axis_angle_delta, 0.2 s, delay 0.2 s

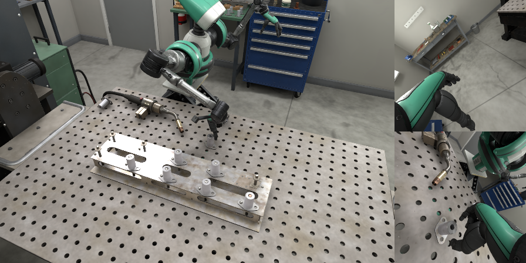R 323 -436 68, 12 4 -99, -59 81 -4, 32, tips 15 14 124, 15 79 125, 6 43 74, -10 40 66, -21 39 59. L 368 468 230, 0 0 -100, -100 0 0, 96, tips 15 12 123, 21 -106 124, 4 -106 125, -13 -107 122, -28 -104 102. Base. Camera 644 -1380 916, -30 70 -64, 92 39 0

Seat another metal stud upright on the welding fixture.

right position: 0.0 -0.1 0.3; rotation: -0.46 0.88 -0.08 14.0; gripper: 3.2; thumb: 0.0 0.0 0.0; index: 0.0 0.0 0.0; middle: 0.0 0.0 0.0; ring: 0.0 0.0 0.0; little: 0.0 0.1 -0.1
left position: 0.0 0.0 0.0
